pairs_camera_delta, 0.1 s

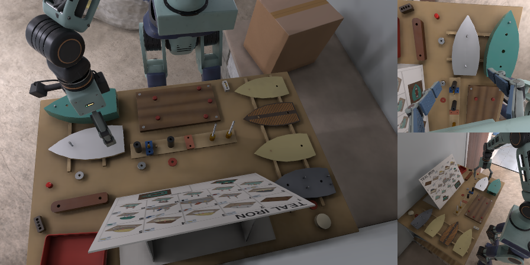R -259 -27 676, -7 45 89, -49 -79 36, 120. Base. Camera 747, 7 -45 -89

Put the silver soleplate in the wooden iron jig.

position x=-43 y=+17 z=+21 rotation rx=-1.1 ry=+4.0 rz=+8.0 | base forward=+0 left=+0 turn_left=+0.0
